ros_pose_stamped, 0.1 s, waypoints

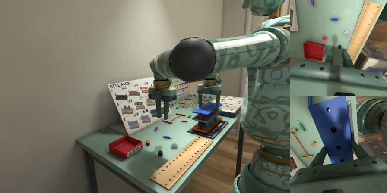R 310 -24 122, 0 0 -100, -99 12 0, 80. L 415 301 155, 0 0 -100, -99 11 0, 24. Base. Camera 99 856 388, 57 -79 -22, -82 -58 -5
right_pose: {position: {x: 0.3096, y: -0.0237, z: 0.1220}, orientation: {x: -0.663, y: 0.749, z: 0.003, w: 0.001}}
right_gripper: {position: 0.0796}
left_pose: {position: {x: 0.4147, y: 0.3013, z: 0.1549}, orientation: {x: 0.668, y: -0.744, z: 0.002, w: 0.001}}
left_gripper: {position: 0.0243}
base: {forward: 0.0000, left: 0.0000, turn_left: 0.000}

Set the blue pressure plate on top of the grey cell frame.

right_pose: {position: {x: 0.3092, y: -0.0233, z: 0.1172}, orientation: {x: -0.663, y: 0.749, z: -0.004, w: 0.001}}
right_gripper: {position: 0.0696}
left_pose: {position: {x: 0.4146, y: 0.3010, z: 0.1550}, orientation: {x: 0.669, y: -0.744, z: -0.004, w: 0.002}}
base: {forward: 0.0003, left: 0.0000, turn_left: 0.000}
